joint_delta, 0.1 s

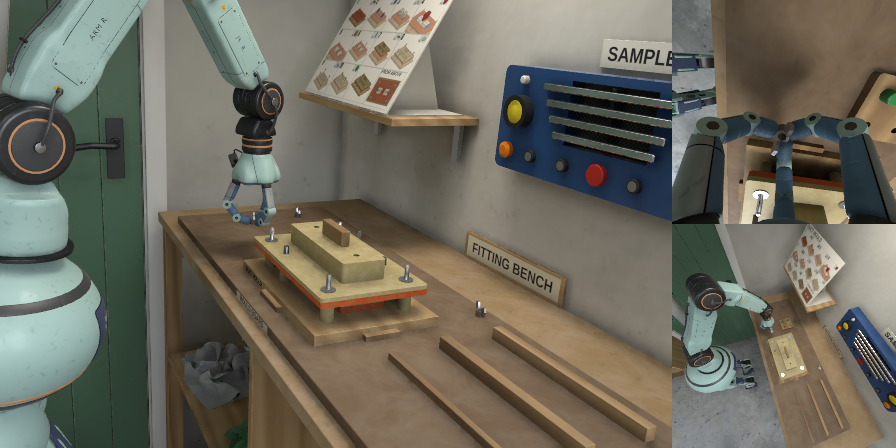R joints -20 23 117 -4 34 40, 395 146 81, 0 0 -100, 95 -30 0, 11, tips 0 -16 132, 11 6 132, -11 6 132. Torso joints 291. Base. Camera -24 -1071 475, 43 86 -29, 90 -43 6

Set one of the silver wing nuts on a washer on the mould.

R564453524507523420489t500505497i495497497m505497496 B500500500
